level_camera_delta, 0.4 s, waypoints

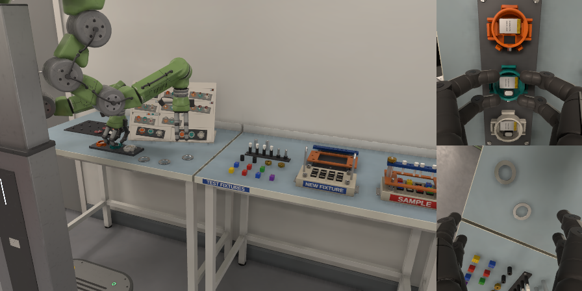R -144 477 1413, 0 100 0, -9 0 100, 126, tips 18 -74 147, 18 74 147, -18 74 147, -18 -74 147. L -462 584 1547, -18 98 8, 39 0 92, 23, tips 18 20 130, 18 -19 131, -18 -19 130, -18 19 131. Base. Camera 612, 0 36 93, 100 -1 0

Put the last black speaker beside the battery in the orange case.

L497479510500498500513t500508500i500492500m500491500r500510500 B500500500
